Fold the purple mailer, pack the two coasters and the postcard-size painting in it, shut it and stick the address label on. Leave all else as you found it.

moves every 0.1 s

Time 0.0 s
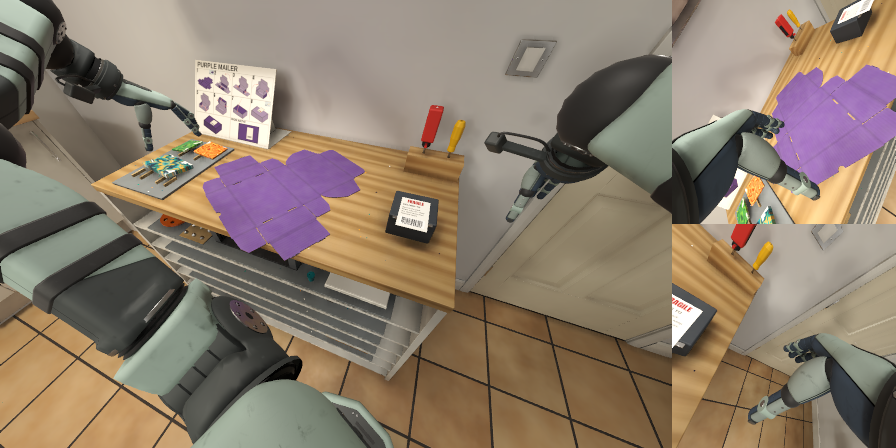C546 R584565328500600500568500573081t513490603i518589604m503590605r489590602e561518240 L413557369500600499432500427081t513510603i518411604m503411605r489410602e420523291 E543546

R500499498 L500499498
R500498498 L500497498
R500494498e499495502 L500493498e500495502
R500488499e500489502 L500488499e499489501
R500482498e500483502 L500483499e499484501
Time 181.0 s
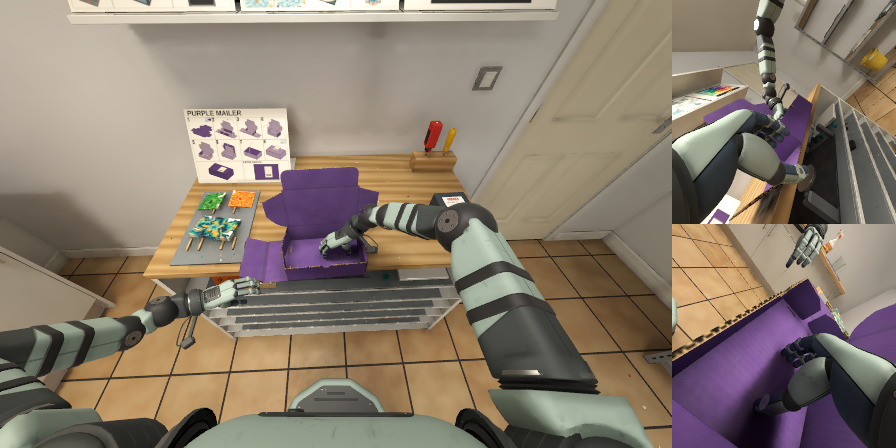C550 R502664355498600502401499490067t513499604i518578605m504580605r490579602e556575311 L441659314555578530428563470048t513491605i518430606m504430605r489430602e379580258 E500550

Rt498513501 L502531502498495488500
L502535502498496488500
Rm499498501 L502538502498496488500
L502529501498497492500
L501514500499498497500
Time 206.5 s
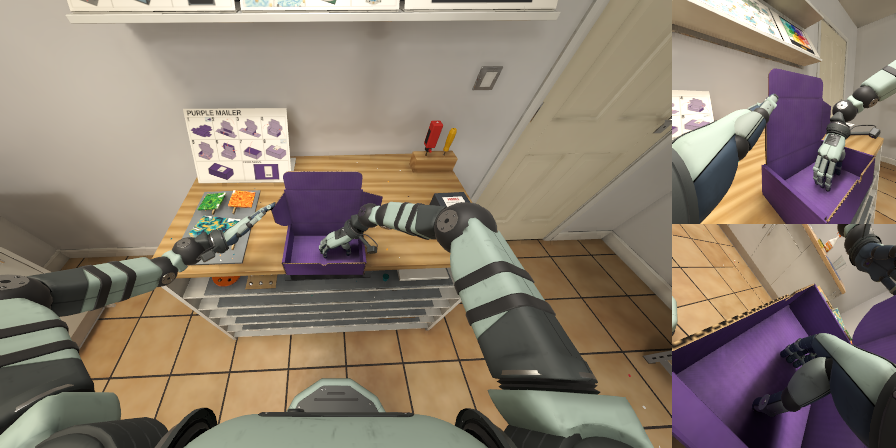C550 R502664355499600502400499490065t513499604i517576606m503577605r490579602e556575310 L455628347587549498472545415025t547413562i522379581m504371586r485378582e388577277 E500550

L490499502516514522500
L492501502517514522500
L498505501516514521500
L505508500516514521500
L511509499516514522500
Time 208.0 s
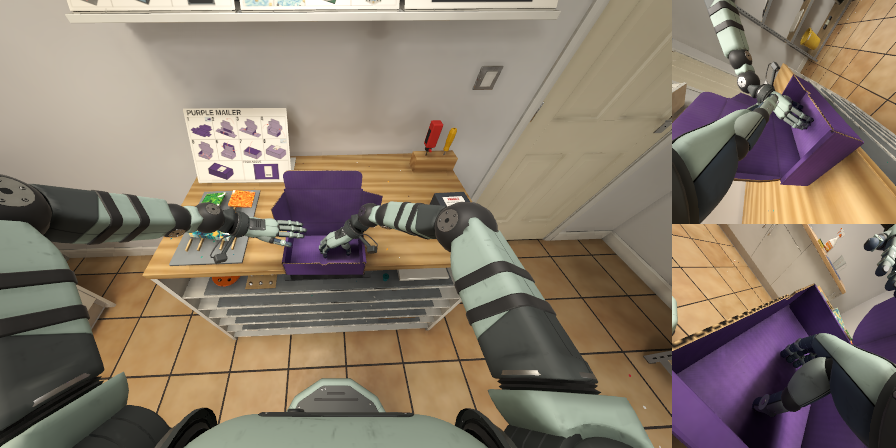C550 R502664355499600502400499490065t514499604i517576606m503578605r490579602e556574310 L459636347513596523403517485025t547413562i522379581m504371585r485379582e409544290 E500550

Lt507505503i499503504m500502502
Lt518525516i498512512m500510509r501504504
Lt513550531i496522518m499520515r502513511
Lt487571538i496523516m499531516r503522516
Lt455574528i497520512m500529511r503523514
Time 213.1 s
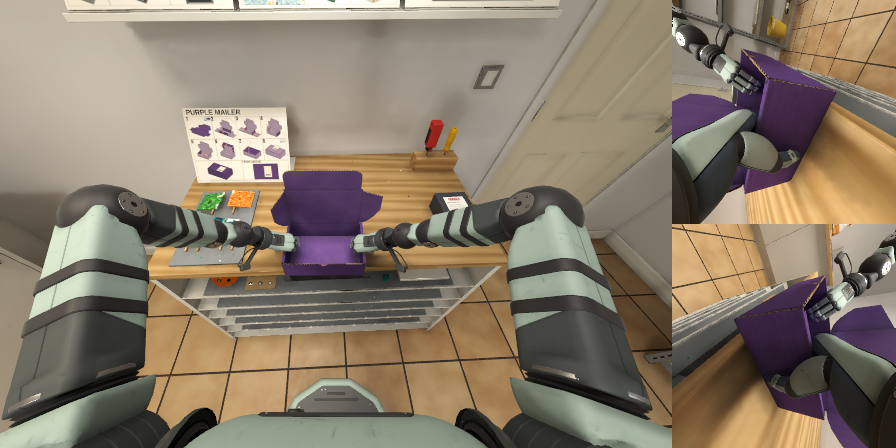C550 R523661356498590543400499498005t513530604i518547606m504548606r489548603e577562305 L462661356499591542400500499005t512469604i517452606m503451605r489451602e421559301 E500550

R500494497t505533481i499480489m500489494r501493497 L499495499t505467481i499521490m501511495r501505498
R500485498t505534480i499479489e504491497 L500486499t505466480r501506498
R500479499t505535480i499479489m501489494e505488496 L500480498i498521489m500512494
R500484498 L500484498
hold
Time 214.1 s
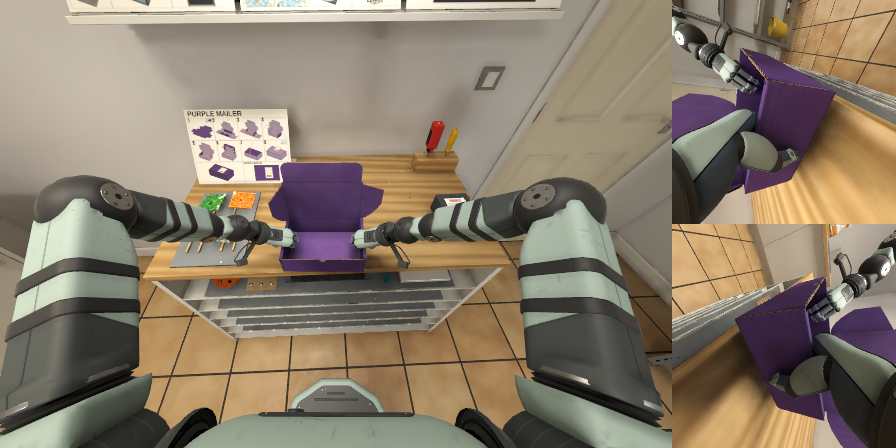C550 R522654357498590543400498498003t513531604i517546605m502547605r489547602e578557304 L462654357499591542400499499003t512468604i517452605m502452605r490452602e420555300 E500550

B530513505
L498502503500499499500 B538517507
B542519507
B544520508
B541518507
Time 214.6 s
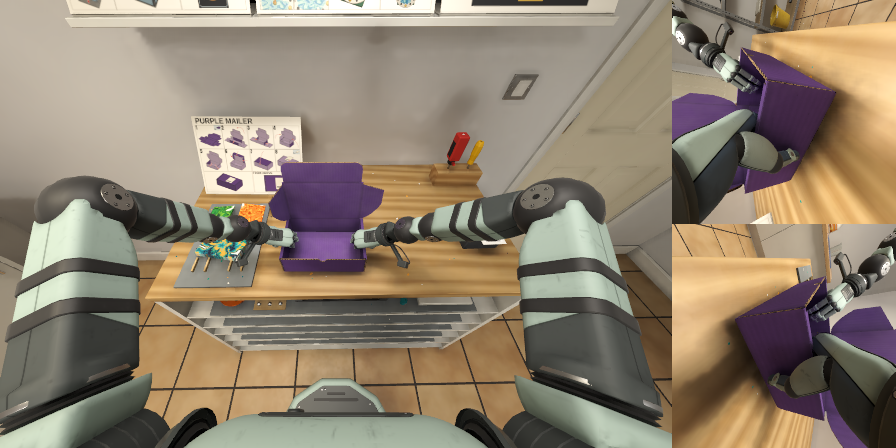C551 R523655356498590543400499498003t513531604i517546605m502547605r489547602e580557300 L462655356499591542400500499003t512468604i517453605m502452605r489452602e422555297 E500550

B535516506
B527512505
B518508504
hold
Li499520490m503513493
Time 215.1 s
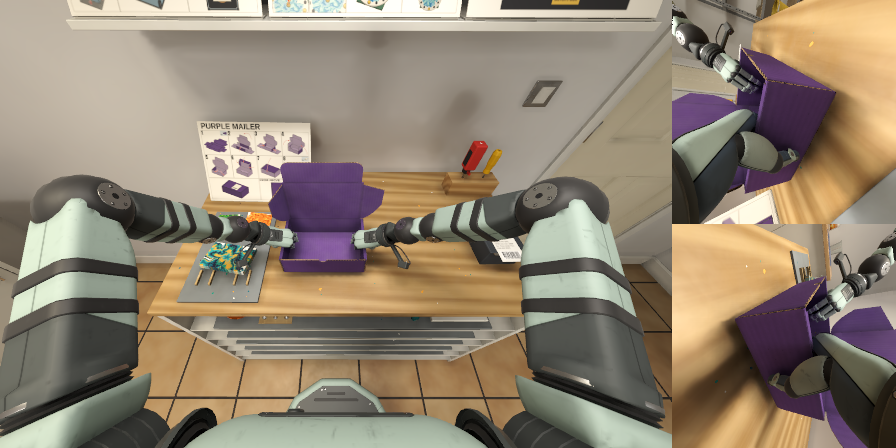C551 R523654355498590543400499498003t513531604i517546605m502547605r489547602e579556302 L463655355500591542400500499003t512468604i517453605m502452605r490452602e421554298 E500550

hold
hold
Lm498511494
hold
hold
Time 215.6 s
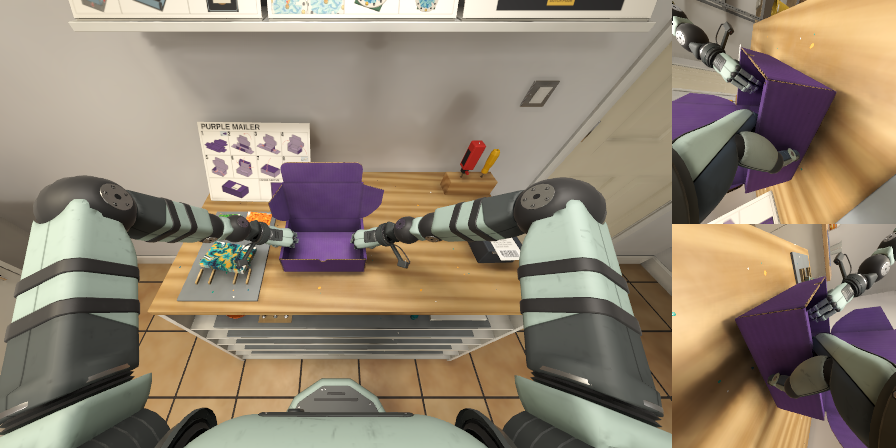C550 R523654356498590543400499498003t513531604i517546605m502547605r489547602e578557303 L462655356499591542400500498003t512468604i517453605m504452605r490452602e421554299 E500550

hold
hold
hold
R509503498500501500500 L509502498
R517506497 L517506497500500500500
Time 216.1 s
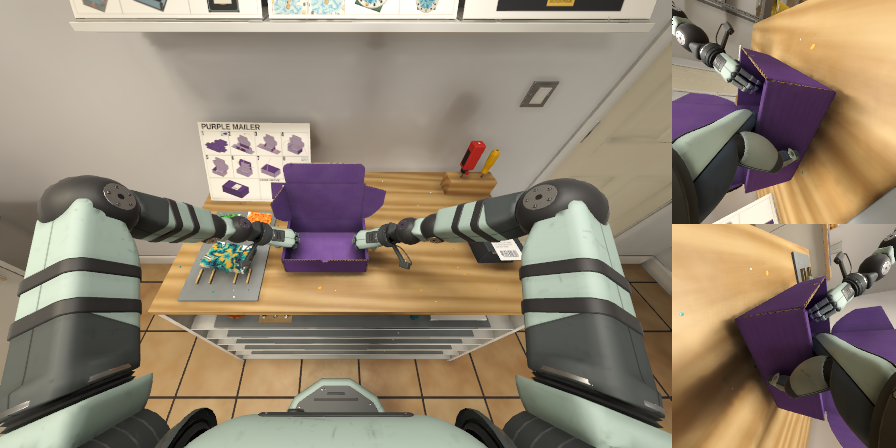C550 R526655356498590543400499499003t513531604i517546605m502547605r489547602e579557303 L465656356500591542400500499003t512468604i517453605m504452605r490452602e422555300 E500550

R521507496499501499500 L521507495
R520507495 L520506495500501500500
R512507496500501500500 L511506496
R503507497 L503506498
R499507499 L499507499
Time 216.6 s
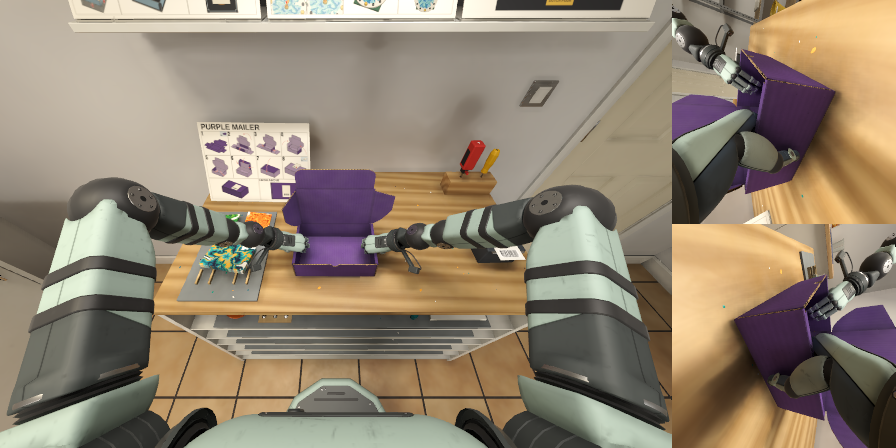C550 R531659354499591542400499499003t513531604i517546605m502547605r489547602e582559302 L471659355500591542400500500003t512468604i517452605m504452605r490452602e425557302 E500550

R499506500t503527487i499484493m501492497r501495498 L499507499t504474487i499515493m500509495
R500503499t501510497i500495498m501497499r500498499 Lt501490497i500505498m500503499r500502499
Rt500499500i499500500m500501500r500501500 Lt500501500i501500500m500499500r500499500
Ri499501500 Li501499500
Ri499501500r500501500 Li500499500m500499500r500499500
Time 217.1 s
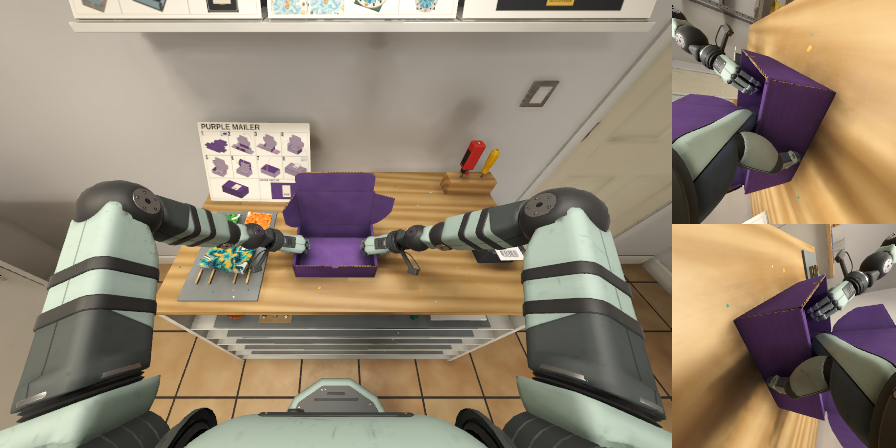C550 R531661355499591542400500500008t512528605i517548606m502549605r489549603e582561303 L471661355500591542400500500008t512471604i517450605m504450605r489450602e426559303 E500550

Rt500500499m500501500r500501500 Lt500500499i500499500m500499500r500499500
Rt500498499i500503499m500503499r500503500 Lt500502500i501497500m500497500r500497500
Rt500494499i500507499m500507499r500507500 Lt501507500i501493500m500493500r500494500
Rt500493500i500509500m501508500r500508500 Lt501510500i500491500m500490500r500491500
Rt500495501i500506501m501505501 Lt501511500i500490500m500489500r500491500
Rt500498501 Lt500511500i500489500m500489500r500490500
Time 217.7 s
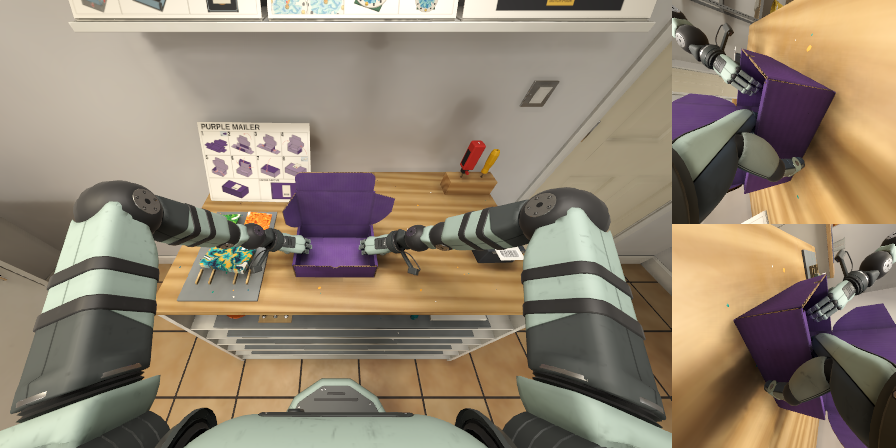C550 R532661354499591542400500500023t512521604i517557606m503556605r489557603e582561303 L471661355500591542400500500029t513481604i517440605m504439605r489440602e426559303 E500550

Lt500511500i500489500m500489500r500489500
Lt500512500i500489500m500489500r500488500
Lt500512500i500489500m500489500r500488500
Lt500511500i500490500m500490500r500490500
Lt500507500i500494500m500495500
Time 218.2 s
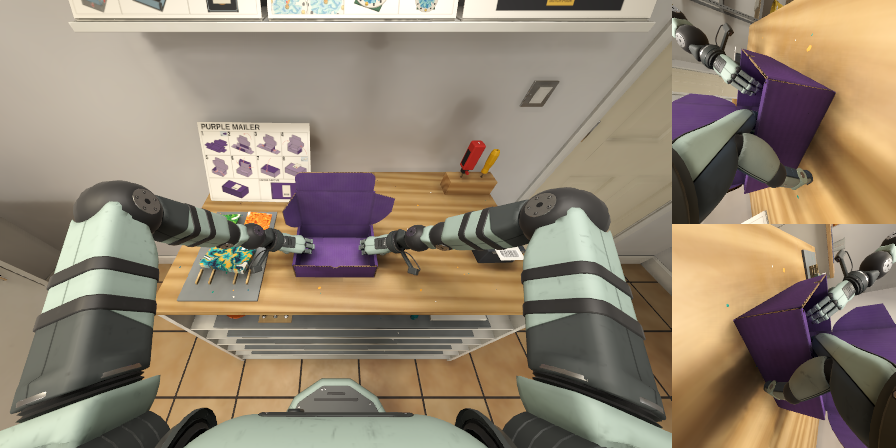C550 R532661354499591542400500500023t512521605i517557606m503556606r489557603e582561303 L471661355500591542400500500063t513498605i518423606m504422605r489423603e426559303 E500550

hold
hold
R500498498m500501500 L500497498499500500500
R500489494t500496500i500504500m500504500r500504500 L501483491494497499500
R500478490t500493500i500507500m500508500r500507500 L502468483488494498500
R501473487t500490500i500510500m500510500r500510500 L503461479486493498500
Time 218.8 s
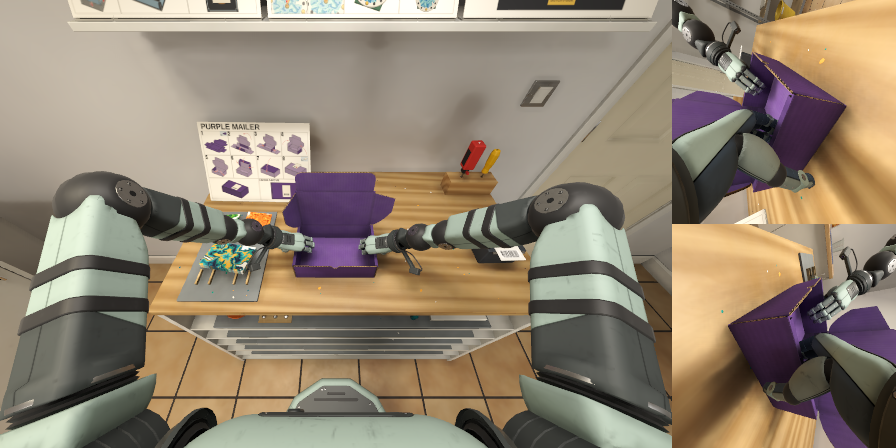C550 R531656352500591542400500500029t512519605i517560606m503560606r489561603e583556301 L471654351500594534400501495066t512500604i518421606m504421605r489421603e425552300 E500550

R501473486t500489500i500511500m500511500r500511499 L506463480486493498500
R502474487499501501500t500491500m500508500r500509499 L520473492488492498500
R503475487497504504500 L536484505491491498500
R507477487493511510500e525493483 L546493507493491499500
R511478486489517516500 L548500503493490499500
